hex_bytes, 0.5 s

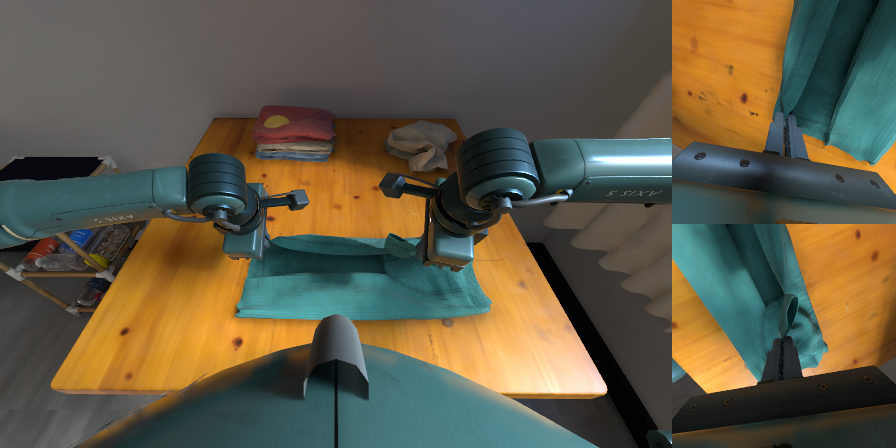R 142 362 270, -3 96 27, 19 -26 95, 3. L -136 405 325, 0 93 36, 0 36 -93, 4. Base. Head 0 48. Camera 1206, 0 74 67, 100 0 0

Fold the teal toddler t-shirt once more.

7935F69FE7077F2A4FF878028BB87F94B809812F64800800800800800
